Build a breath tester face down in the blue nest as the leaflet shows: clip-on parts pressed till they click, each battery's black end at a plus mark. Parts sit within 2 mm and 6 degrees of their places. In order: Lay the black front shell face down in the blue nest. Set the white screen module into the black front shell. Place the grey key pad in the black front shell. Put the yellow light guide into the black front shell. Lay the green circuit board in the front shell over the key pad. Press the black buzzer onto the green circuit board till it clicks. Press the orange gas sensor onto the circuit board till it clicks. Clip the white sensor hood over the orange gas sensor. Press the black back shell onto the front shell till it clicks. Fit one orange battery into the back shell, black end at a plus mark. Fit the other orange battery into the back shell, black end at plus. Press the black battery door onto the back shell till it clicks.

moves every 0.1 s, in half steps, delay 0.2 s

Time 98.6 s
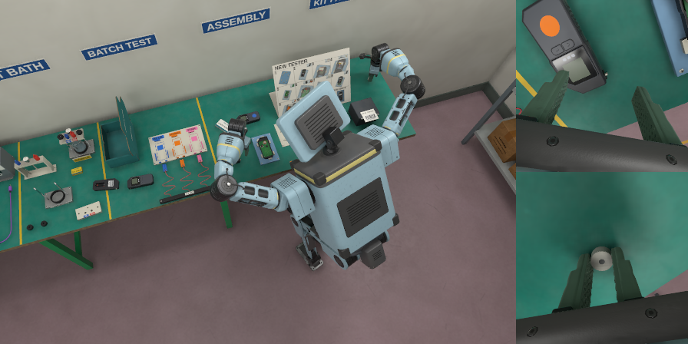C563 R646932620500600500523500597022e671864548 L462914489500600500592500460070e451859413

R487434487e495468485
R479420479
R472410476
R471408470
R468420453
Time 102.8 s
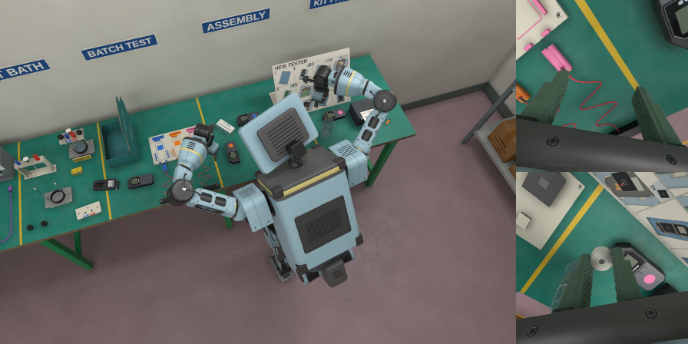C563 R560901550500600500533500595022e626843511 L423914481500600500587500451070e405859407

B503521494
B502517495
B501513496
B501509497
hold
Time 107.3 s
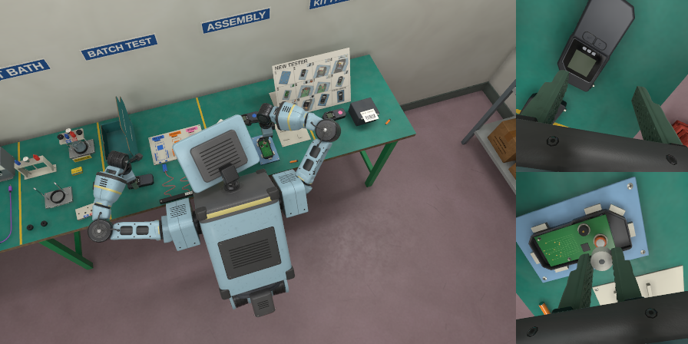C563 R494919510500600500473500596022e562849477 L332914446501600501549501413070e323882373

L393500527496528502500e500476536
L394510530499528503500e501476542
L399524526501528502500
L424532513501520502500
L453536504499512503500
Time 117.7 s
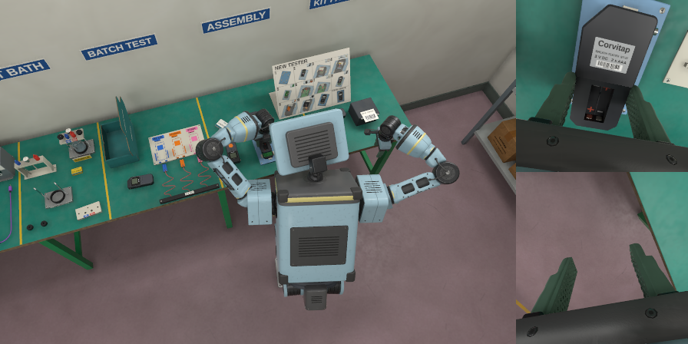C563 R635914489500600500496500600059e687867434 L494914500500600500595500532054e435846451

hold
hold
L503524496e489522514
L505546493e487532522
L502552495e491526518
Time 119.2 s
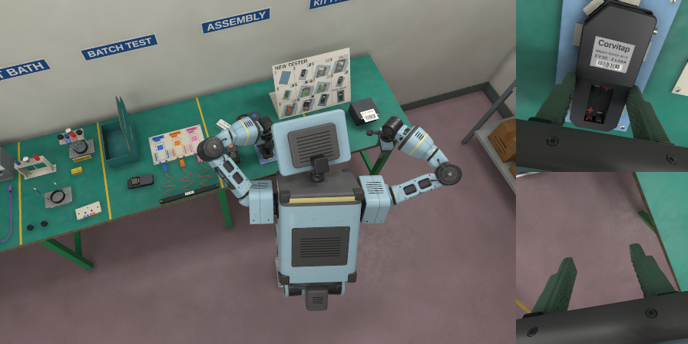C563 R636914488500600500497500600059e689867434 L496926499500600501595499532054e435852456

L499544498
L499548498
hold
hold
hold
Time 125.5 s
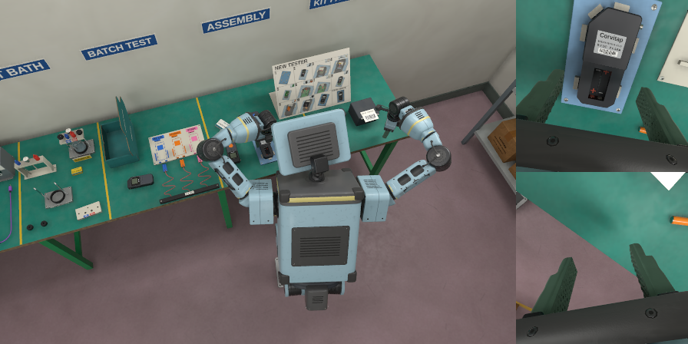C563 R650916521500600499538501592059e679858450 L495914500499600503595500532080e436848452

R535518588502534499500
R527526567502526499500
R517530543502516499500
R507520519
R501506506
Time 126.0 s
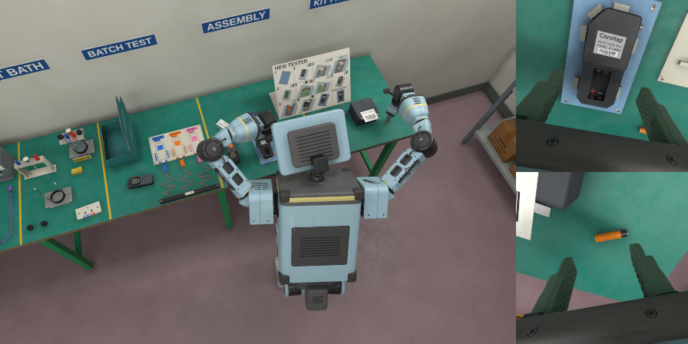C563 R660920544500600499563500577059e667861467 L495914500499600503595500532080e436848452

hold
R500500500
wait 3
R502500499
hold
hold
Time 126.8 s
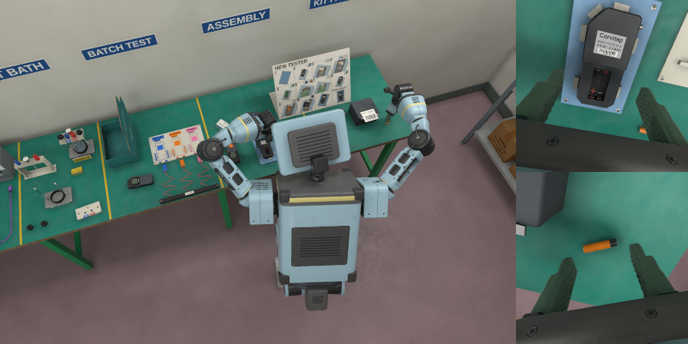C563 R661923546500600500566500575059e666862469 L495914500499600503595500532080e436848452

hold
R497520499
R497540499
R499546498
R500534500501498502500
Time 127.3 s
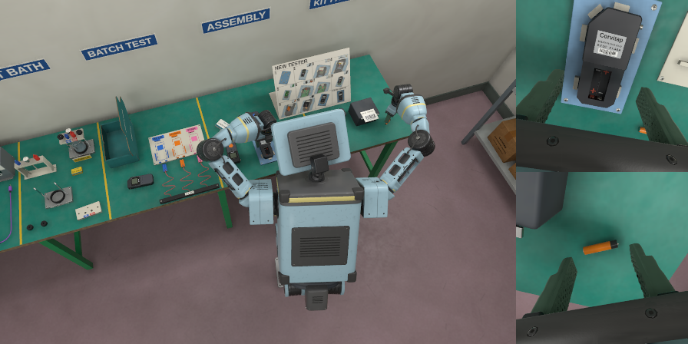C563 R661926546500600500566500575059e667862469 L495914500499600503595500532080e436848452

R500518500
R500506500
hold
R500500500500500500482
hold
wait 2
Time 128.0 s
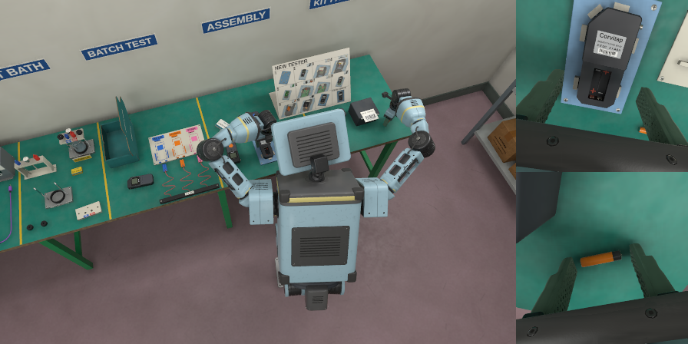C563 R661932546500600500565500576059e668865470 L495914500499600503595500532080e436848452

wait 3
R500500500500500500496
hold
hold
R499480498
R496460493500498500500
R489440483500492500500
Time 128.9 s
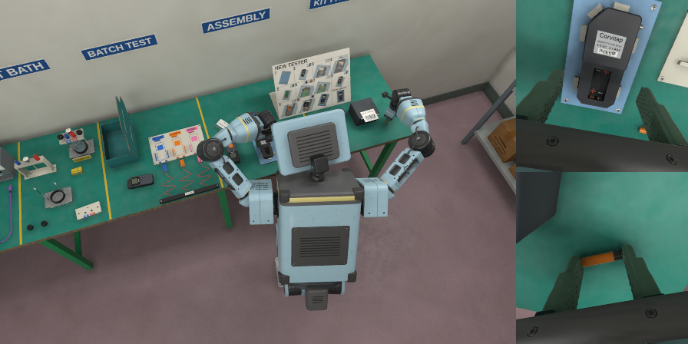C563 R661932546500600500565500576043e668865470 L495914500499600503595500532080e436848452

R482430469498488501500
R479436448498480501500
R479454426499472498500
R476478411500468500500
R470494408498466501500
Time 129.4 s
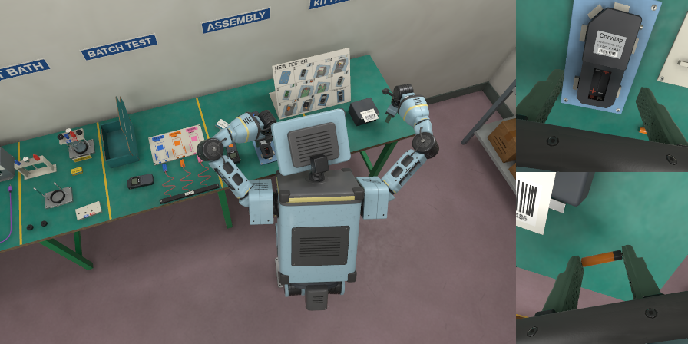C563 R657917539500600500557500582043e670859463 L495914500499600503595500532080e436848452

R458502411498464501500
R447502417498464501500
R435502423497464499500
R428502431497462499500
R423502440498464501500
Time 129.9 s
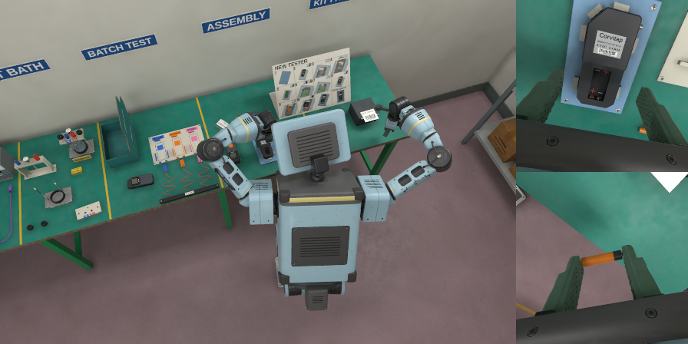C563 R647914516500600501528499596043e681859446 L495914500499600503595500532080e436848452

R425500448499468503500
R443500462498476501500
R462500477498484501500
R480502487
hold
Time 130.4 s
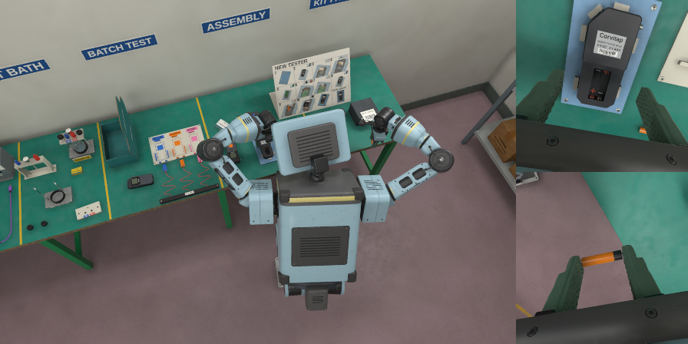C563 R628914501501600500498500600043e680857444 L495914500499600503595500532080e436848452

R500500500
hold
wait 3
B499503501
B499507503
B499511505
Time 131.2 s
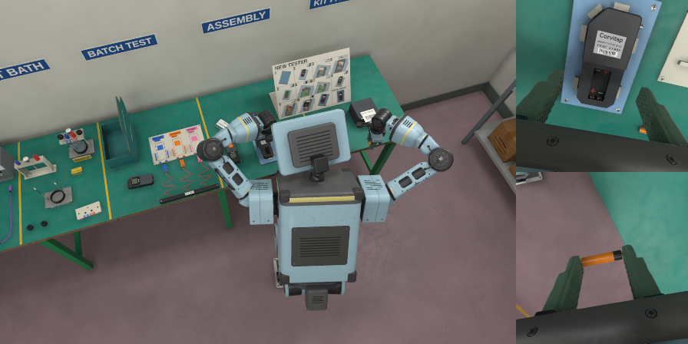C563 R626914499500600499495501600043e680856445 L495914500499600503595500532080e436848452

B498514506
B498518508
B497521509
B497524510
B496527511
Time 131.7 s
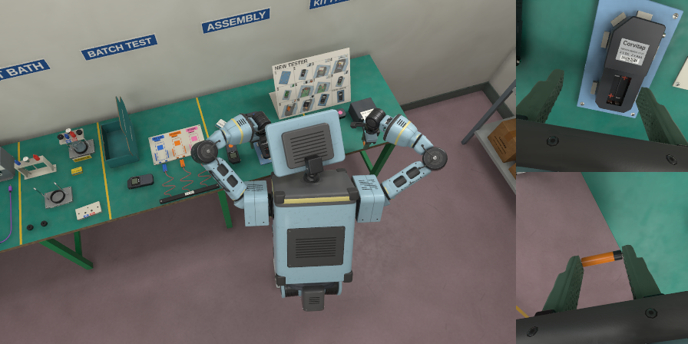C563 R618914499500600499494501600043e672856446 L487914498499600503594500534080e428848449

B496529513
B495531514
B495533515
B495535515
B495537516
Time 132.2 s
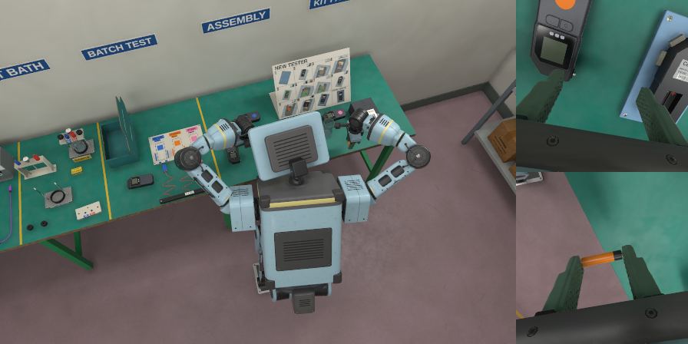C563 R598914499500600499489501599043e655856448 L467914492499600503592500538080e411848440

B495538516
B495538517
B495538517
B494539517
B494539516
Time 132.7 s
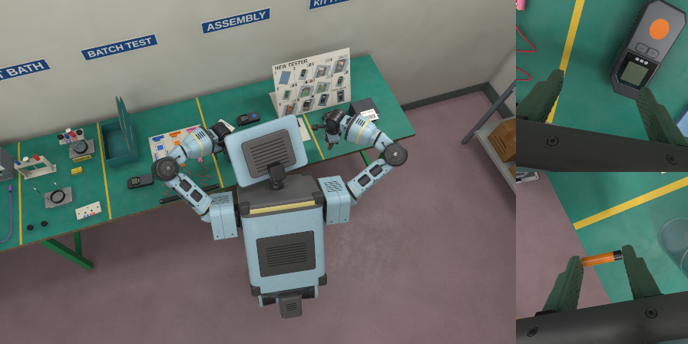C563 R571914498500600499483501599043e631856451 L441914483499600503590500544080e388848428

B495538516
B495536516
B495535516
B495534515
B495532514
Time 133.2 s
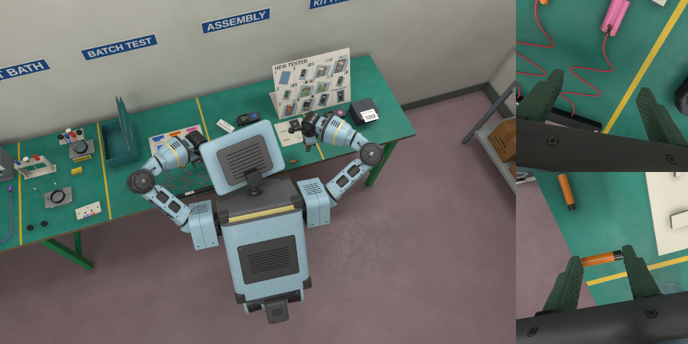C563 R543914495500600499477501597043e606856451 L415914472499600503587500549080e365848413

B496529512
B497526511
B497524510
B497521510
B497518508
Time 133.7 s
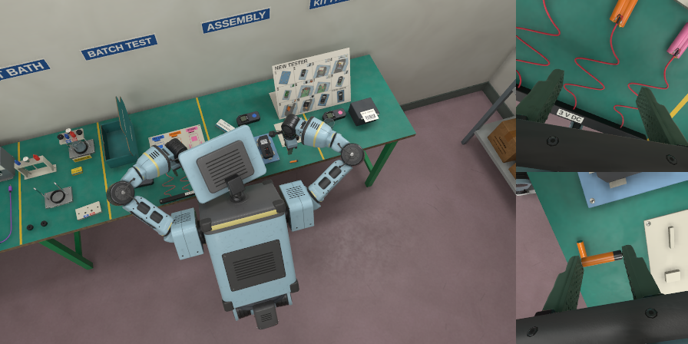C563 R521914491500600499472501596043e587856451 L394914461499600503585499553080e347848401

B498515506
B499511505
B499507503
hold
hold
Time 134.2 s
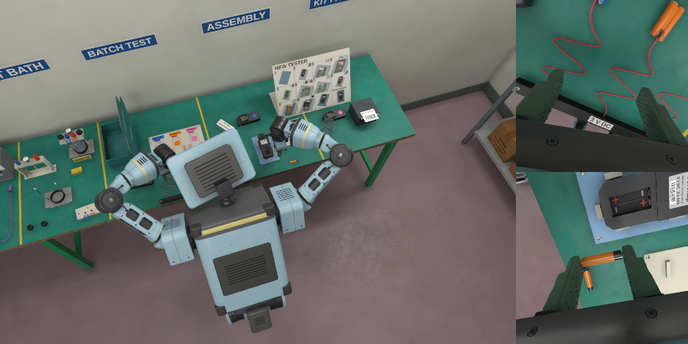C563 R509914488500600499469501595043e576856450 L383914455499600503583499556080e338848393

hold
hold
hold
hold
hold
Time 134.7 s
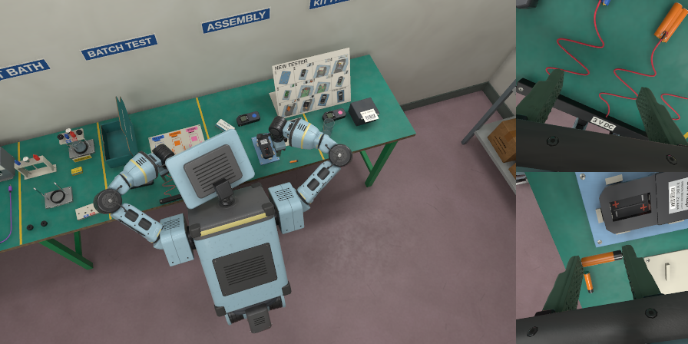C563 R508914488500600499469501595043e575856450 L382914455499600503583500556080e337848393

R486504512
R470508521
R459514530
R455518531503498501500
R466520526
R481520516
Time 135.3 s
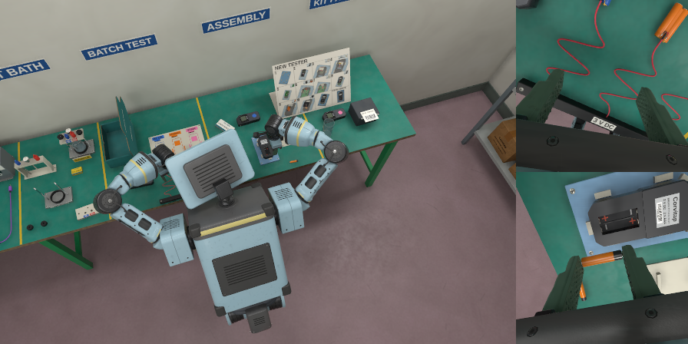C563 R503916492500600499469501595043e569853454 L382914455498600503583500556080e337848393

R492512506
hold
hold
hold
hold
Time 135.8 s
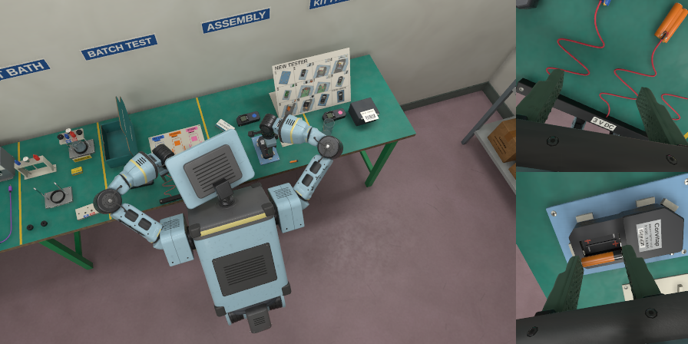C563 R498919496500600500468500595043e564853458 L382914455498600503583500556080e337848393

R500500500
R498500501
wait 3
R501510502510502502500
R501520502519502506500
R502522499516500505500
R501516497508500503500
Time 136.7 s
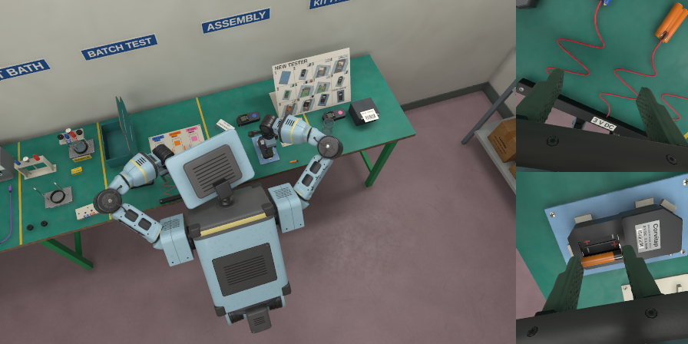C563 R498920496499600503469497595043e564853458 L382914455499600503583500556080e337848393

R499510498
R499504498497500499500
R500504500487500496500
R500504500479500495500
R500504500485500496500
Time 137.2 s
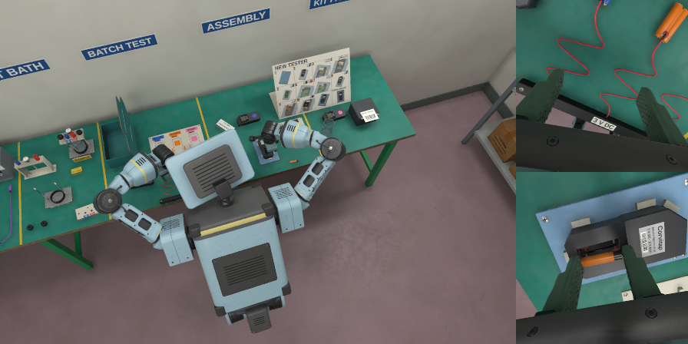C563 R498924496497599510469490595043e567854456 L382914455499600503583500556080e337848393

R500502500495500498510
R500502500499500498505
hold
R500498500
R500496500
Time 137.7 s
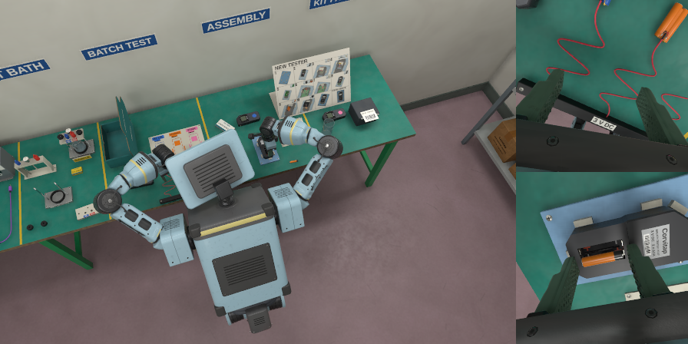C563 R498925496500600500469500595049e564854459 L382914455498600503583500556080e337848393

R500492500
R500492500
hold
hold
hold
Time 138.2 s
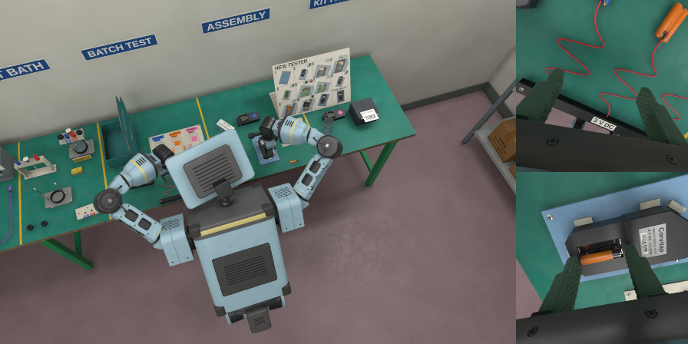C563 R498923496500600500469500595048e564853459 L382914455499600503583500556080e337848393

R496500497500500500465
R494500496
R494500496
R497502499
R500510500
R502518499
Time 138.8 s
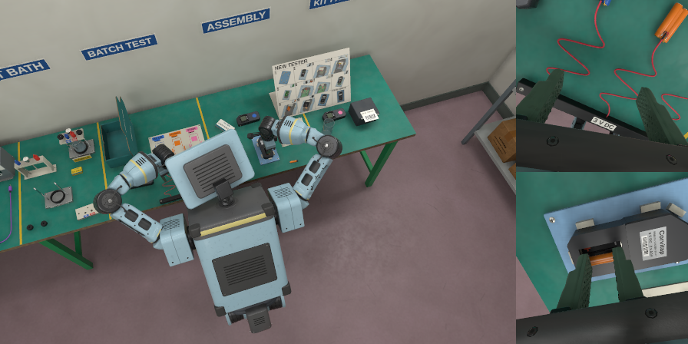C563 R497923495500600500469500595017e563853459 L382914455499600503583500556080e337848393

R502524499
R502530499
R502526499
hold
hold
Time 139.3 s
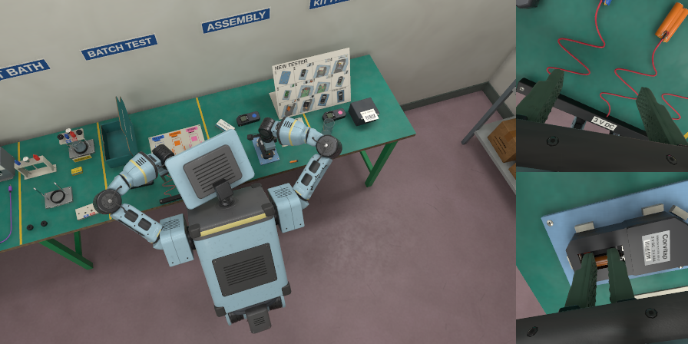C563 R497925495500600501469499595013e563854459 L382914455499600503583500556080e337848393

R502510499
R502496499
R504476498498496501500
R507458496500490500540
R524462490500470500540
R542476486500448500539
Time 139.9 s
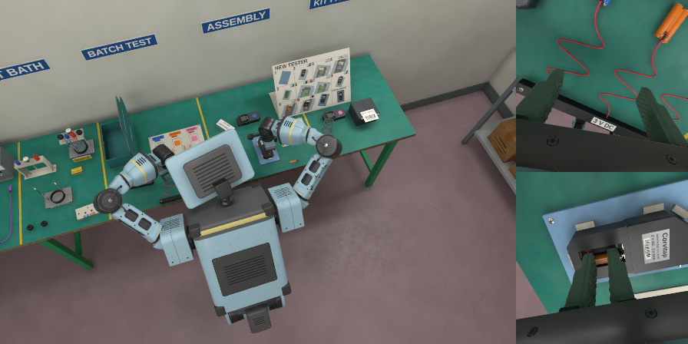C563 R497923495500600500468500595013e563853459 L382914455499600503583500556080e337848393

R552490483498436501500
R552496483498434501500
R552500483500434500500
R551502481500434500500
R554500482500434500500
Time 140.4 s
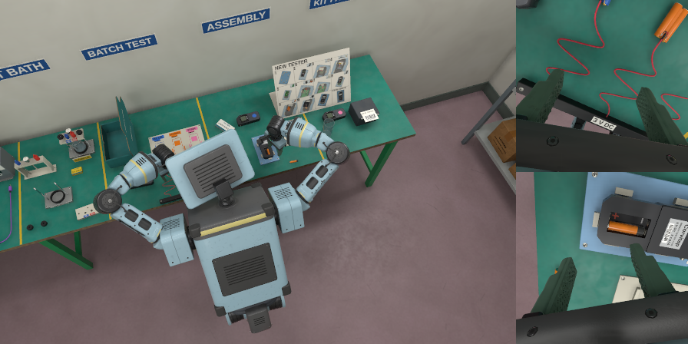C563 R508917492500600500429500571059e574859453 L382914455499600503583500556080e337848393

R554502482500434500500
R551506481500434500500
R549510482500436500500
R544518485500444500500
R535524489499456498500
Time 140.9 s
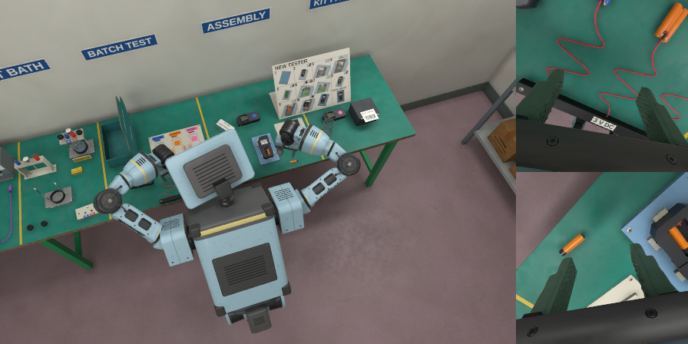C563 R522918486500600500401500517059e587872446 L382914455499600503583500556080e337848393

R519518493499476498500
hold
R500500500
R500500500500500500500
R500500500
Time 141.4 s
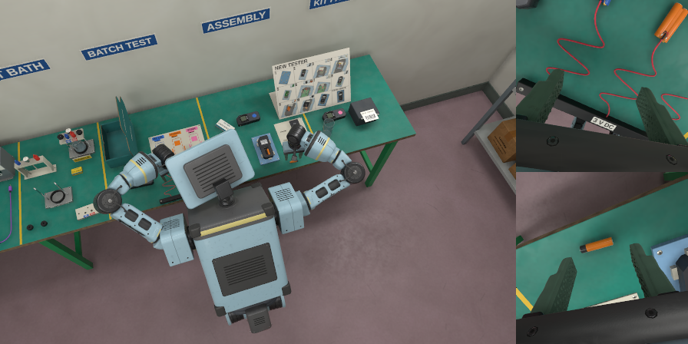C563 R529922484500600500401500484059e592882442 L382914455499600503583500556080e337848393

R501504502
R507522501500494500500
R512540501500488500500
R510544502500490500500
R505536502
R502520499
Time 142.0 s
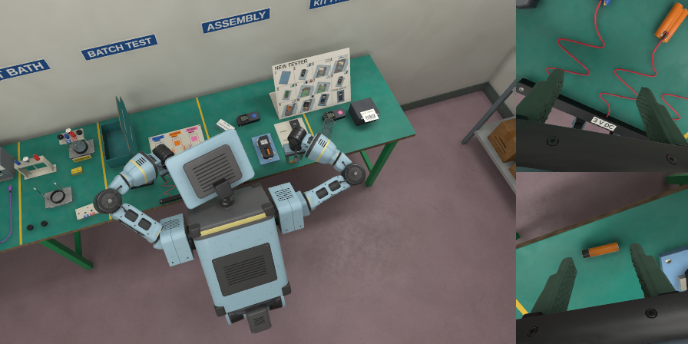C563 R531928484500600500402500479059e593885441 L382914455498600503583500556080e337848393

hold
R500500500
R500500500500500500482
hold
hold
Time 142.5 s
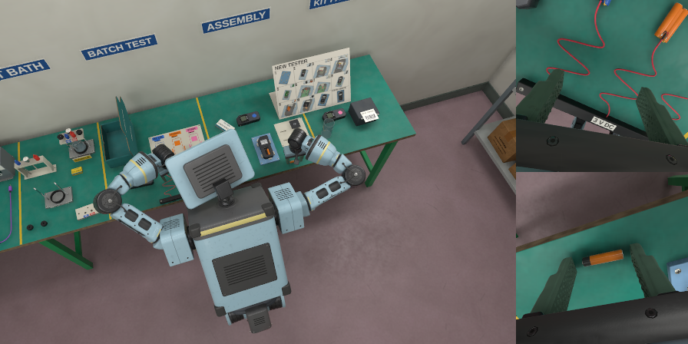C563 R531931484500600500402500478059e594887440 L382914455499600503583500556080e337848393

hold
R500500500500500500496
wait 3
R498480501500502500500
R493460504500508500500
R479444506500524500500
R462442510500542500500
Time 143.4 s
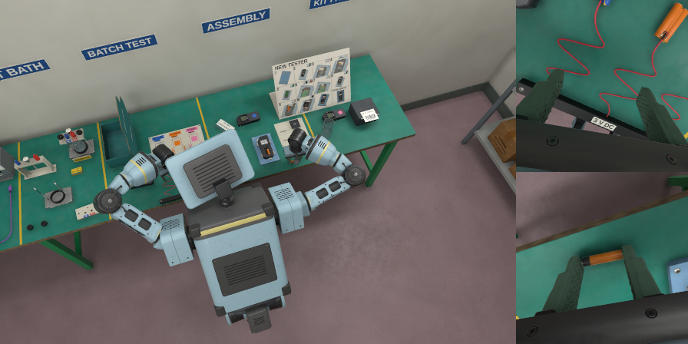C563 R531930484500600500402500478043e593887440 L382914455498600503583500556080e337848393

R453456513500554500500e467440528
R449474514500560500500e465448529
R450490516500560500500e462448526
R447498515500560500500
R449500514500562500500
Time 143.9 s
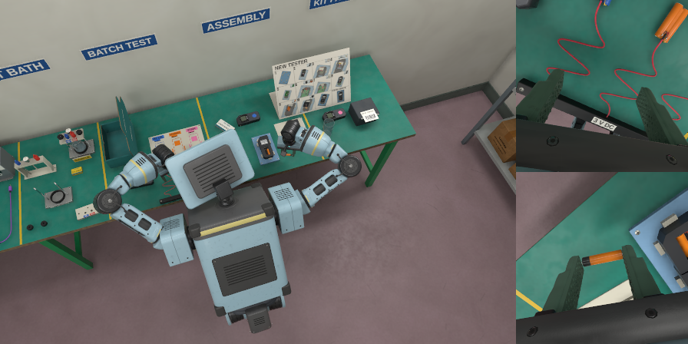C563 R521918487500600500402500518043e586872446 L382914455498600503583500556080e337848393

R449500514501562502500
R450500516501562502500
R450502516500560500500
R449502514500560500500
R451506513500558500500
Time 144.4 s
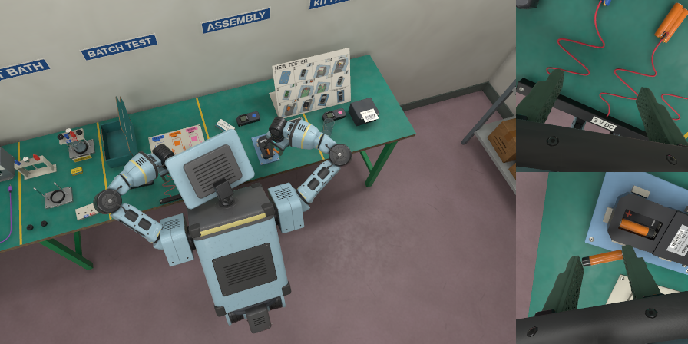C563 R508918491500600500427500568043e574859453 L382914455498600503583500556080e337848393

R459514512500550500500
R471522510502536499500
R485516505500518500500
R496506502501506502500
hold
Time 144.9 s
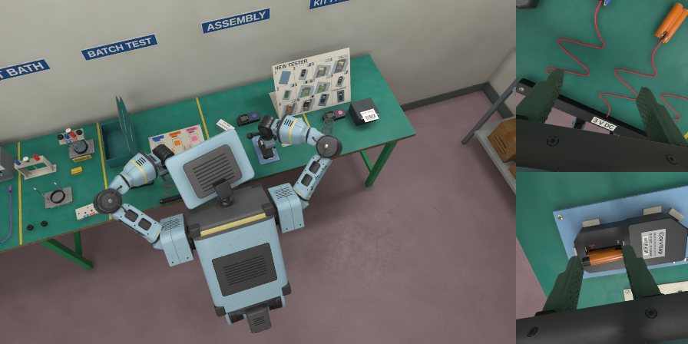C563 R496921495501600500467500594043e562851458 L382914455498600503583500556080e337848393

hold
R500504500510500502500
R500508500518500504500
R500512500516500505500
R500512500509500504500
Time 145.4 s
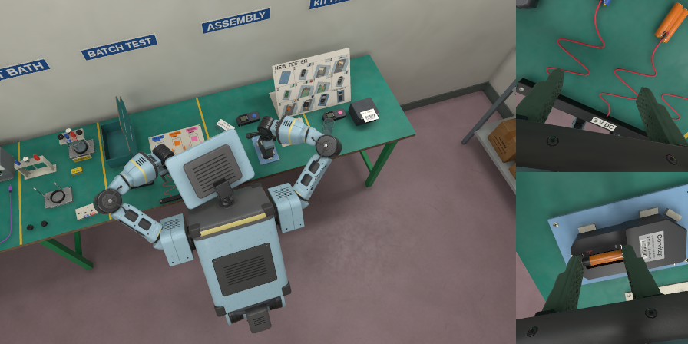C563 R495922495499600503469497595043e563851458 L382914455499600503583500556080e337848392

R502508499
R501504497497500499500
R499504498487500496500
R499506498479500493500
R499504498484500495500
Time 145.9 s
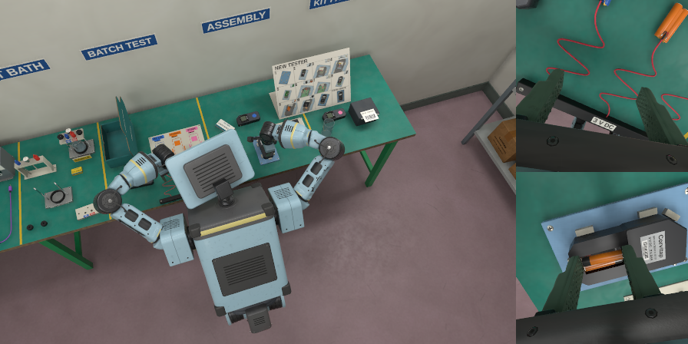C563 R496924495496599510470489595043e565852456 L382914455499600503583500556080e337848393

R499502498495500498510
R499502498499500498505
R500502500
R501498502
R502496499
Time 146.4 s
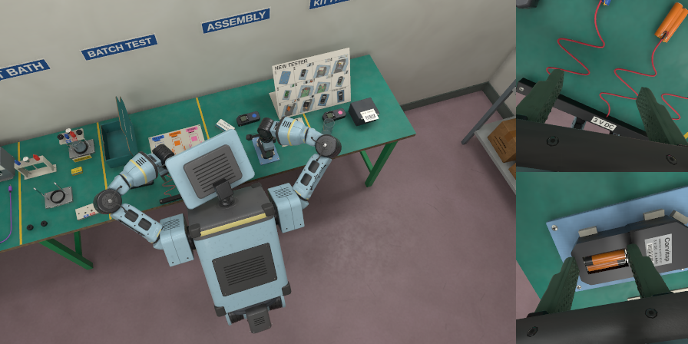C563 R495925494500600500470500595052e562852459 L382914455498600503583500556080e337848393

R500492500
R500492500
R500494500
hold
hold
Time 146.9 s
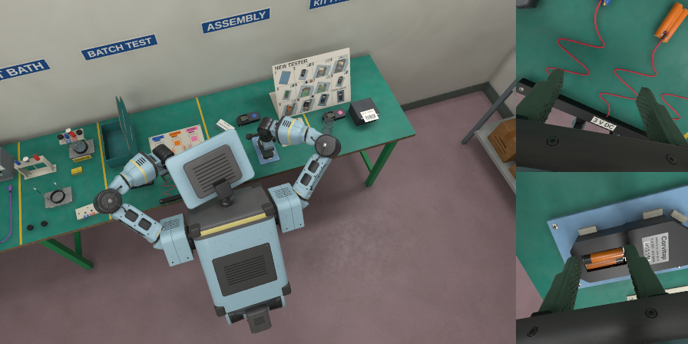C563 R496923494501600500470500595048e561852459 L382914455499600503583500556080e337848393

hold
R504500503500500500465
R507500505
R506500504
R503502501
R500510500
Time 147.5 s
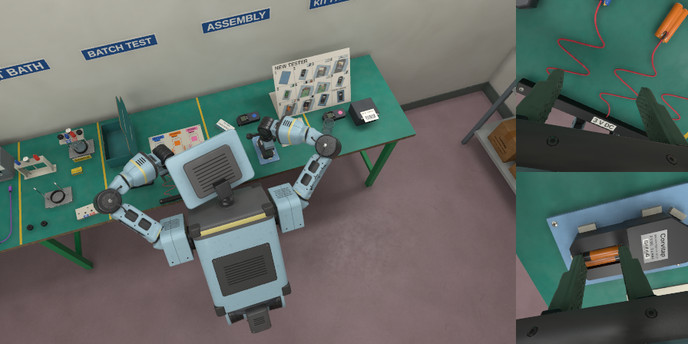C563 R496923495501600500470500595028e562852459 L382914455499600503583500556080e337848393

R500520500
R500524500
R500530500498500501500
R502524499
R502522499
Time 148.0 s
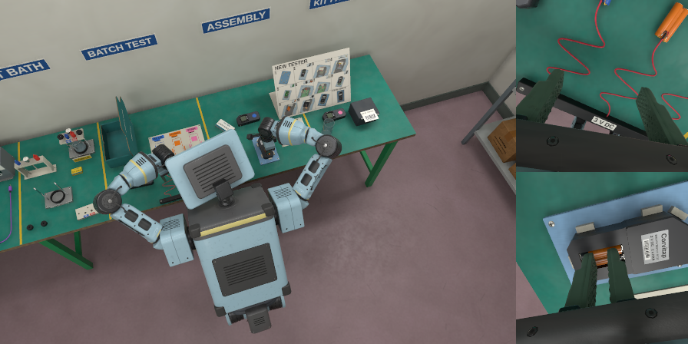C563 R496925495500600501470499595013e562853459 L382914455499600503583500556080e337848392

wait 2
R502510499
R502496499
R503478501
R505460506500506500540
R522460527500528500540
